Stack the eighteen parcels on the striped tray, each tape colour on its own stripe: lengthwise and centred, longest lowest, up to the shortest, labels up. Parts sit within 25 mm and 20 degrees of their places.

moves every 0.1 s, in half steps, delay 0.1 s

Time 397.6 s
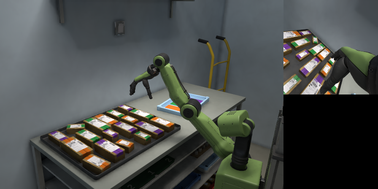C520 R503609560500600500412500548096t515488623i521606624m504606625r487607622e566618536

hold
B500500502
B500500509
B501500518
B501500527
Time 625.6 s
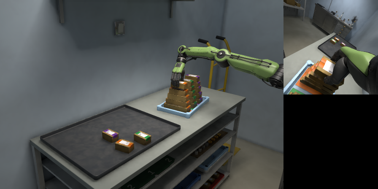C520 R566617638506600494447498415050t515513624i521578625m504579625r488578621e625569615

R500514500
R502506499
hold
R500504500
hold
Rt500513499i500493500m500497500r500498500
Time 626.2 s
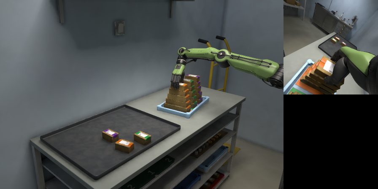C520 R566620638506600494447499415050t515513624i521578625m504579625r488578621e625569616

Rt500504500i500498500m500499500r500499500
R500502500t500499500i500501500m500501500r500501500
R500500500t500498500i500502500m500502500r500502500
R501496502t500497500i500503500m500503500r500504500
R501484502t500496500i500504500m500504500r500505500
R502470499t500494500i500508500m500508500r500508500
R501450497
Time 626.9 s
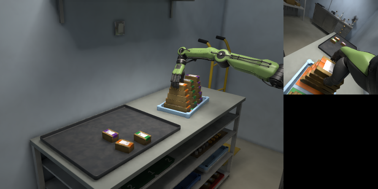C520 R566619638506600494447498415057t515510625i521581626m504582625r487582621e625569616

R500436496500502500500i500504500
R492440486497508495500t500499500
R487454473494516490500e491480489
R482478464489522485500
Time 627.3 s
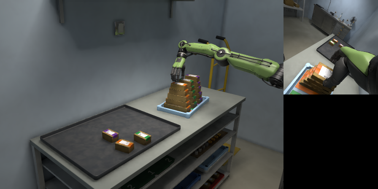C520 R566608637506600494446498416069t515505625i521588626m504589625r487588621e623565614

R481498462488524482500
R481506465489522484500
R485510469489520485500
R487506473490518487500
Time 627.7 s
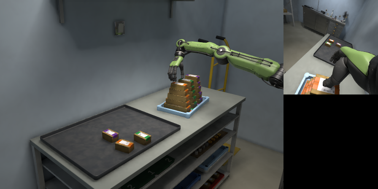C520 R562605629517597483432499427069t515505625i521588626m504589625r487589621e622563612

R490506478492514490500
R493504483494510494500
R496504489497506495500
R499502494498504497500
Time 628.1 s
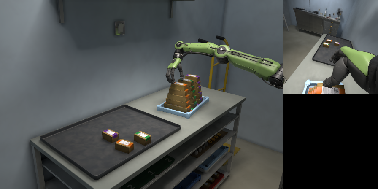C520 R560606624522595476425501434069t515505625i521588626m504589625r487589621e622562612

R499500498
hold
hold
B501500501
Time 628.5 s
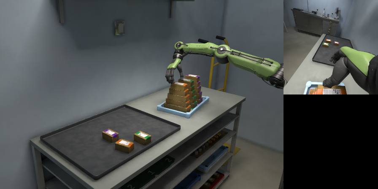C520 R559606623523594474423501436069t515505625i521588626m504589625r487589621e622562612

B507500507
B519500518
B532501532
R491502491 B544502545
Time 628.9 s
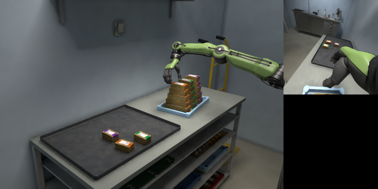C520 R555606620523594474424501434069t515504625i521588626m504589625r487589621e618562609

R492502490 B554503554
B561503558
R500500496 B564504561
B563504562
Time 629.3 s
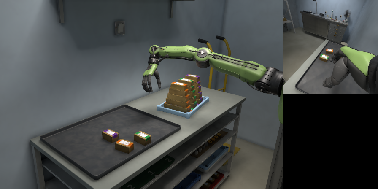C520 R518606577528594479437501422069t515504625i521588626m504589625r487589621e587562582

B561504559
B555503551
B547502544
B536501534
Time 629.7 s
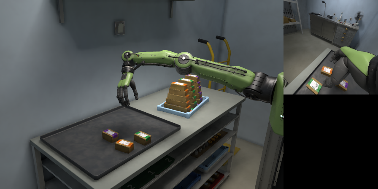C520 R489606529531594485451502413069t515505625i521588626m504589625r487589621e555562546

R503498505 B523501522
R504496507 B509501509
R505496509
hold
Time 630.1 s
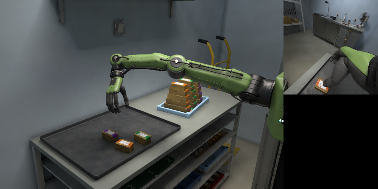C520 R482606514532594486456502410069t515505625i521588626m504589625r487589621e544562529

hold
hold
hold
hold
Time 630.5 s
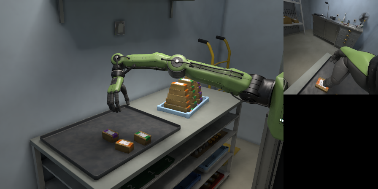C520 R482606515532594486456502410069t515505625i521588626m504589625r487589621e545562530

hold
R500500500
hold
hold
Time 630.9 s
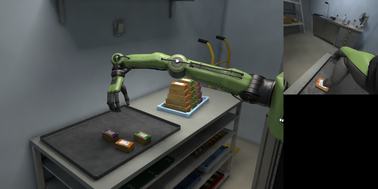C520 R482606515532594486456501410069t515505625i521588626m504589625r487589621e545562530

R500522500t500502500i500499500m500499500r500499500 B500500500
R499548498498500501500t501508500i500496500m500498500
R499572498499500503500t500502500i500499500m500499500
R499586498500500504500t500508500i500495500m500497500
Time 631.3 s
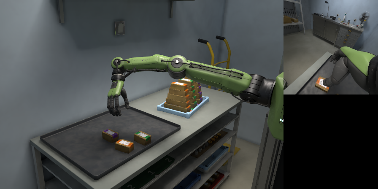C520 R482613514531594485456501410063t515509625i521586626m504588625r487588621e545564531

R501592497501500506500t500497500i500501500m501500500
R503592496502500508500m501500500
R503586496503502510500i500503500m500501500
R503580498503502510500
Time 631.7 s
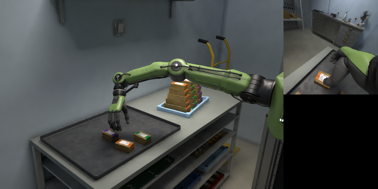C520 R483630514527595487456500410063t515508625i521586626m505587625r487588621e546568535

R503572498504502511500
R505564497505502509500
R504554495505502509500
R503548496505502509500
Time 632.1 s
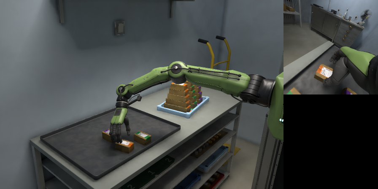C520 R483647513520597490454500411066t515507625i521587626m504587625r487588621e547572538

R503540498504502507500
R503532498503502505500
R502522499503502505500
R502516499
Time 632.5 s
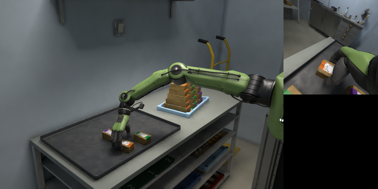C520 R484655513515599492453500412066t515507625i521587626m504587625r487588621e548573540

R502508499501500502500
hold
hold
Rt500504500i500497500m500496500r500496500
Ri500496500m500495500r500495500
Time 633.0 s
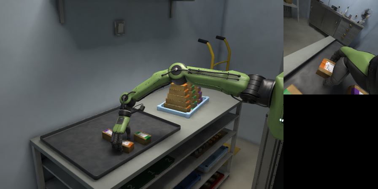C520 R484657513514599493453500412066t515507625i521587626m504587625r487588621e548574540

Rt500504500i500496500m500495500r500495500
Rt500504500i500496500m500495500r500495500
Rt500504500i500495500m500495500r500495500
Rt500504500i500495500m500495500r500495500
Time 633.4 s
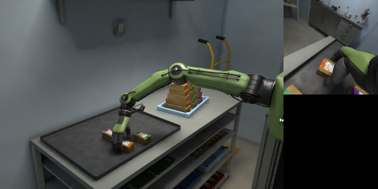C520 R484657513514599493453500412055t515512625i521582626m504581625r487581621e548574540

Rt500504500i500495500m500495500r500495500
Rt500499500i500495500m500499500r500495500
Ri500498500r500495500
Rt500506499i500498499m500498499r500499500
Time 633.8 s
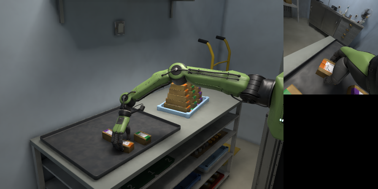C520 R484657513514599493453500412050t515512625i521577626m504577626r487576622e548574540

Rt500515498i500496499m500496499
Rt500518498i500492499m500495499r500497500
R500498500i500491499
R500486500498500497500i500489499m500494499r500496499
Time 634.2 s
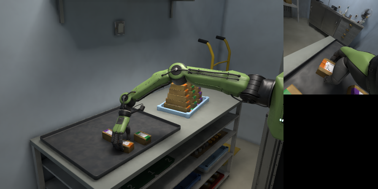C520 R484657513514599493453500412047t516515624i521577625m504576625r487576622e548574540

R498468501496498493500t500516498m500494499r501496499
R492442502493496492500
R486422503494494494500
R480406505497494495500
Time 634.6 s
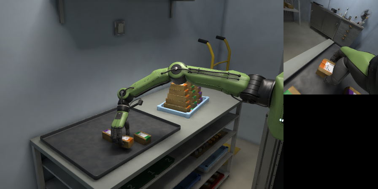C520 R483651513518598490454499411046t516514625i521575626m504575625r488574621e548573539

R476398506499494498500
R476394506501494502500
R481396506501492506500
R485400506501494506500
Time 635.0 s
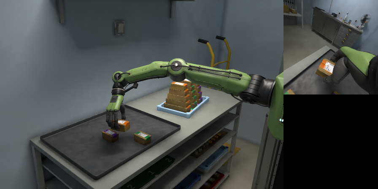C520 R478627515519598490459499409046t516514625i521575626m504575625r488574621e546568534

R490410506503496505500
R494424506503496505500
R497438504502496503500
R499454503502498503500
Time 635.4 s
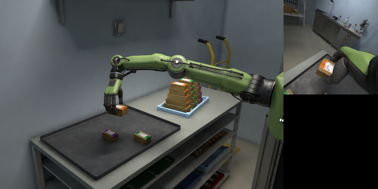C520 R476609516515599492462498408046t516514625i521575626m504575625r488574621e545563530

R501470502
R502484499
hold
hold
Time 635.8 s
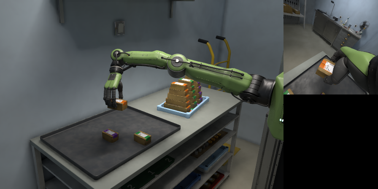C520 R476603517514599493462499407046t516514625i521575626m504575625r488574621e544561528

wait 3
R501500502
hold
hold
R502500499
hold
hold
B495500500
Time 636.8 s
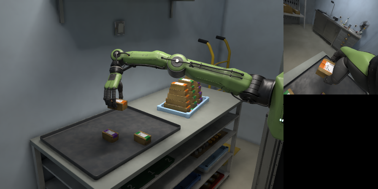C520 R476603517514599493462499407046t516514625i521575626m504575625r488574621e544561528

B486500500
B475500500
R505496504 B465500500
B457500500
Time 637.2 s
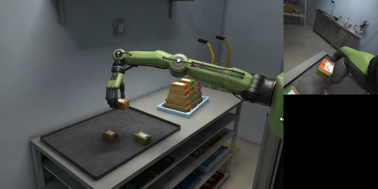C520 R479604521514599493462499407046t516514625i521575626m504575625r488574621e548561532

B449500500
B442500499
B437500499
B434500499
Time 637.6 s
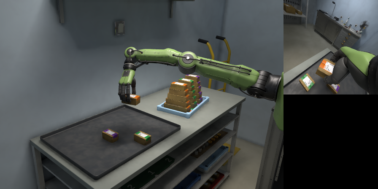C520 R493604537514599493462499408046t516514625i521575626m504575625r488574621e562561548

B431500499
B430500498
B430500498
B433500498
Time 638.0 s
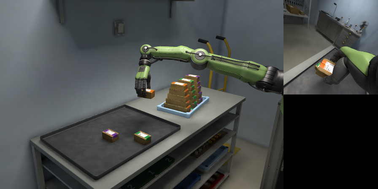C520 R512604560514599493462499408046t516514625i521575626m504575625r488574621e581561571

B437500498
B442500498
B449500499
B457500499
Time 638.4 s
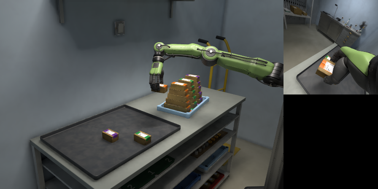C520 R531603582513599493461498408046t516514625i521575626m504575625r488574621e599561592

B466500499
B475500499
B485500500
B492500498
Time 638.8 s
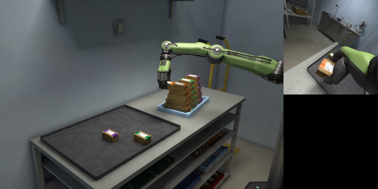C520 R541603594513599493461498408046t516514625i521575626m504575625r488574621e610561603

B487500489
B473501474
R507496508 B459501461
R511494515 B452502455
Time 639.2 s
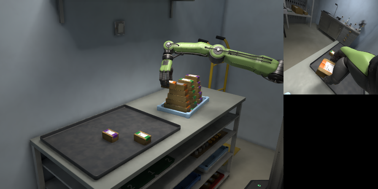C520 R545604603514599493458500409046t516514625i521575626m504575625r488574621e616561612

R506496506 B455502458
B466501469
B483500487
R493502488
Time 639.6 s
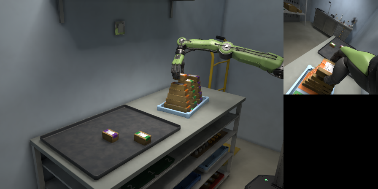C520 R567603641512599490447498415046t516514625i521575626m504575625r488574621e636561639

hold
hold
R504498503
hold
